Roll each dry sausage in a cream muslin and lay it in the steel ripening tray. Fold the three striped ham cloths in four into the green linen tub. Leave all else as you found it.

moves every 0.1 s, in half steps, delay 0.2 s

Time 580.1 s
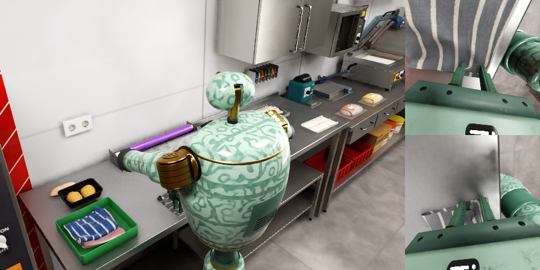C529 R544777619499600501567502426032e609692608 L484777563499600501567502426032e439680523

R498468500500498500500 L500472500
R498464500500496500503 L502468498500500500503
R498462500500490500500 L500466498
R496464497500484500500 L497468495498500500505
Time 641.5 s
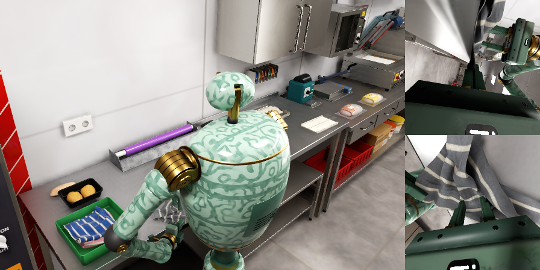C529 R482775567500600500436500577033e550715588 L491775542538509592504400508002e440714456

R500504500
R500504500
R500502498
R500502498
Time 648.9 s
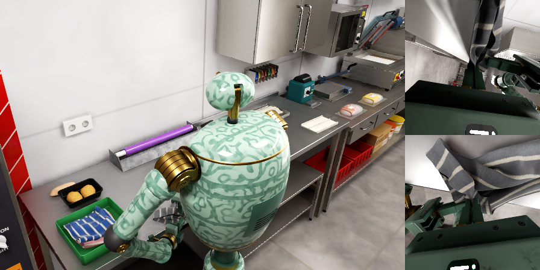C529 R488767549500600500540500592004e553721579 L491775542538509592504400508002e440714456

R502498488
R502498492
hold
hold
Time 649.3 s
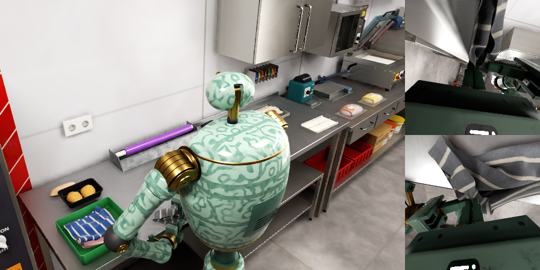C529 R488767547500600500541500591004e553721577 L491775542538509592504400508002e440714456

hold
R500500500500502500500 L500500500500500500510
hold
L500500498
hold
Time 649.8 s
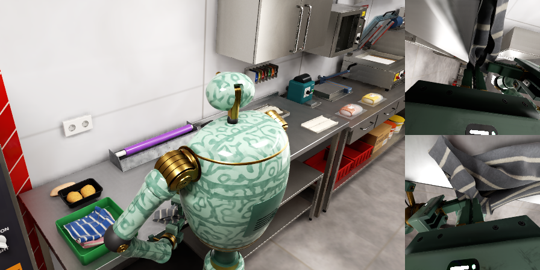C529 R488767546500600500542500591004e553721577 L491775542538509592504400508012e440714456

L499500496
L496498489
L493498482
L491500476
L489500473500500500504
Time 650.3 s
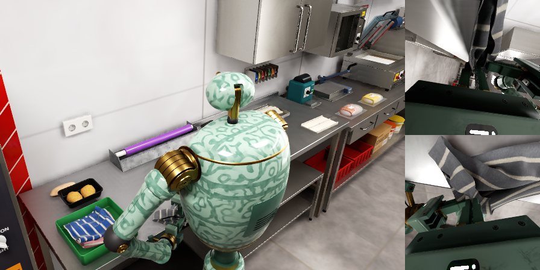C529 R488767546500600500542500591004e553721577 L490775541538509592504400508012e440714455

L490500471
L489498473500500500507
L491498476
L490500478500500500506
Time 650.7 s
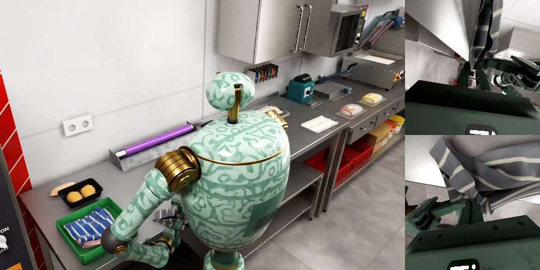C529 R488767546500600500542500591004e553721577 L488775536537509592504400508016e438712452

L492500480
L492500480500500500532
L493500482
L497500487
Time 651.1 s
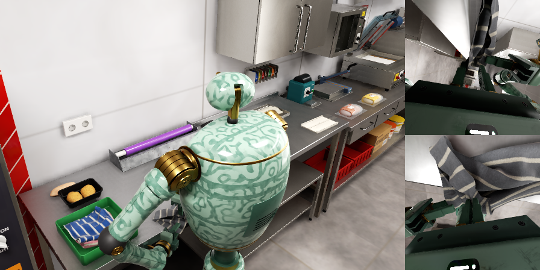C529 R488767546500600500542500591004e553721577 L486775532537509592504400508028e437710449

L497498493
hold
hold
hold
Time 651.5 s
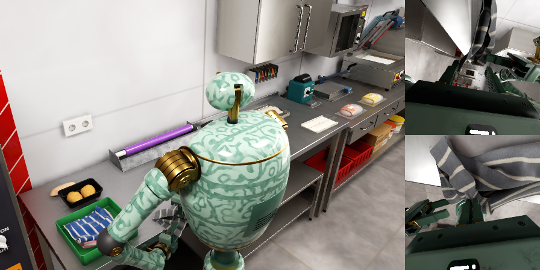C529 R488767546500600500542500591004e553721577 L485775528538509592504400508060e437709448

hold
R498510498 L499502496500500500504
R496518497 L498504491500500500511
R496518497 L498506491
R496512497500500500522 L497506493500500500507
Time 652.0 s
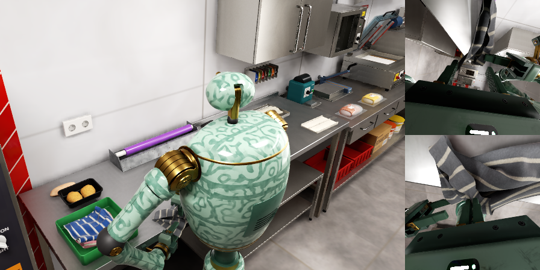C529 R488768546500600500542500591004e553722577 L485775528537509592504400508072e437709447

R498500498 L498506498
R500488500500500500518 L500508498
R500476502
R500472502 L502502500
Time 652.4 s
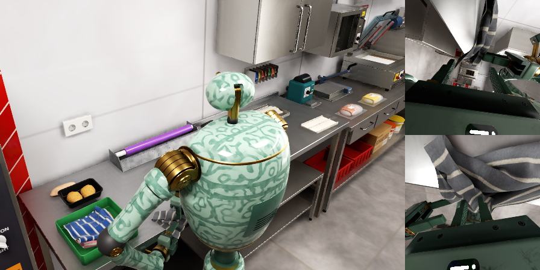C529 R487770546500600500542500591027e552722576 L484776527537509592504400508078e437709447

R500468502
R500468502500500500503
R500470502 L500500500
R498476502e492496500
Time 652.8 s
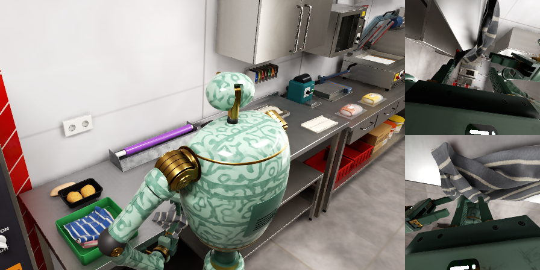C529 R487765546500600500542500591027e551721577 L484777527537509592504400508078e438710448

R495480503
R493484505500502498503
R488486508500504498500
R484488507500506500500
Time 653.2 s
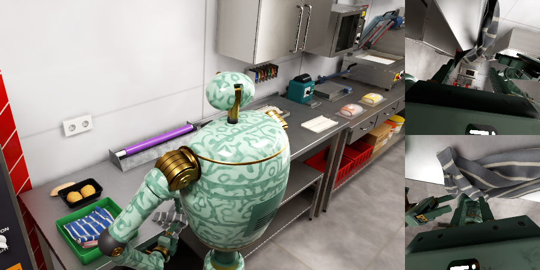C529 R486759547500600500542500591033e550720578 L484777527537509592504400508078e438710448

R480490508
R478490510500504500503 L502500500
R475492511
R471492510500504500500
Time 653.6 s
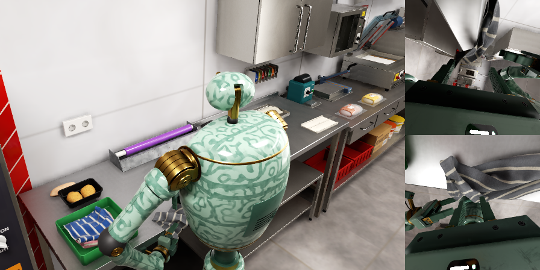C529 R483757548500600500545500589033e546718579 L484777527537509592504400508078e438710448

R469494510
R471494512500504500503
R471496512 L502500502
R471496512500504502500
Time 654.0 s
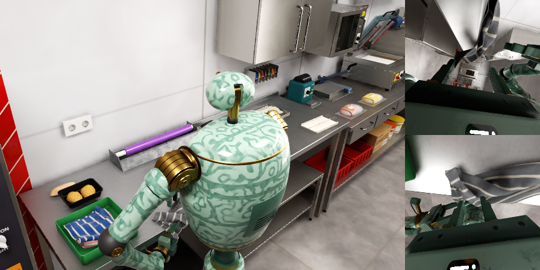C529 R478756550501600500547500588036e542716578 L485777527537509592504400508078e438710448

R473498511
R478498508500502500500e486496489
R487498505
hold
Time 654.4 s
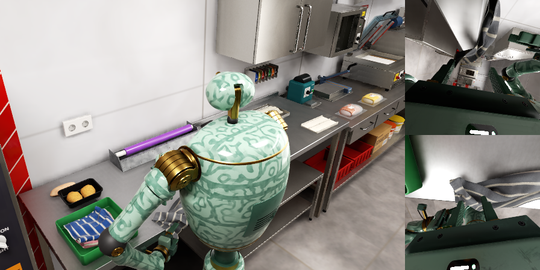C529 R472755553500600500549500587039e538714578 L485777527537509592504400508078e438710448

R500500500
R500500500
hold
R500500498500500500503
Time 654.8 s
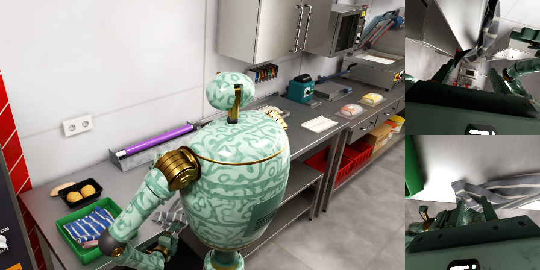C529 R470755553501600500550500587039e536713576 L485777527537509592504400508078e438710448

R508502491500496500500
R515504485500492500504
R520506482500490502500
R521508480500490502504
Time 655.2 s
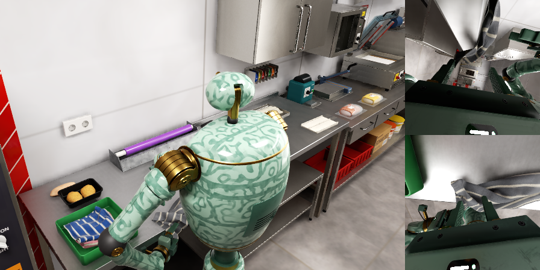C529 R471755552501600500548500588046e537714576 L485777527537509592504400508078e438710448

R521510480500490500500
R519512479500488500503
R518514483500488500500
R515516485500488500500
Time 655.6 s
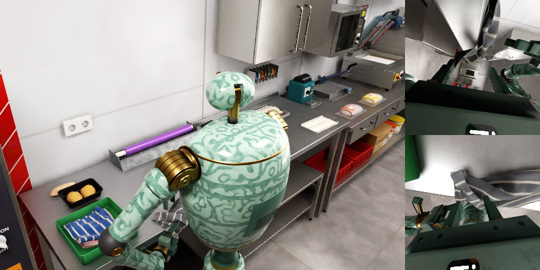C529 R475757548500600500541500591053e540716576 L485777527537509592504400508078e438710448

R511516488500488500500
R508518491500490500500
R505522495500494500500
R505524497500496500503
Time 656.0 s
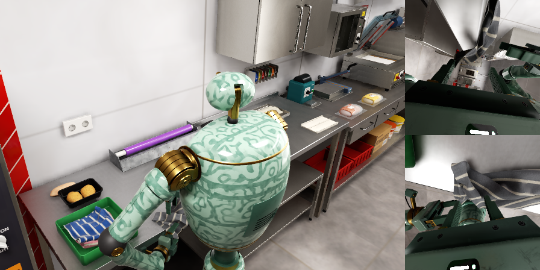C529 R477761545500600500533500594053e542717575 L485777527537509592504400508078e438710448

R505526497
R504528499
R502528498500498500500
R502528498
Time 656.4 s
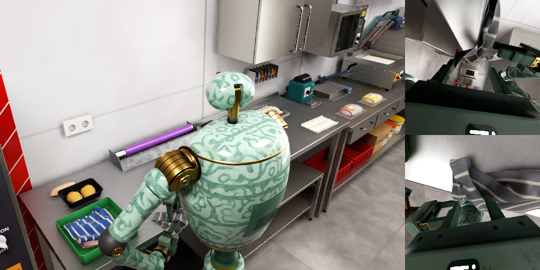C529 R478766545500600500531500595056e543718574 L485777527537509592504400508078e438710448

R500526498500498502500
R502524498
R502514500
R500504500
